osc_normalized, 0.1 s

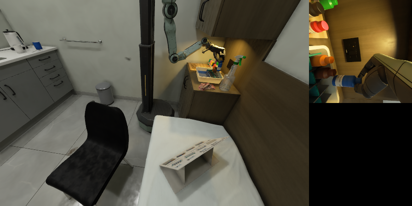R 651 1 1012, 33 -66 -67, 94 27 20, 8, tips 20 36 149, 21 72 150, 8 54 76, -14 51 67. Base. Camera 164 -1278 1375, -11 78 -62, 99 17 3

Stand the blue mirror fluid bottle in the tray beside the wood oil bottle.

[-0.010, -0.007, -0.061, 0.008, 0.001, -0.012, 1.00, 0.000, 0.000, 0.000, 0.000, 0.000, 0.000, 0.000, 0.000, 0.000, 0.000, 0.000, 0.000, 0.000, 0.000, 0.000]
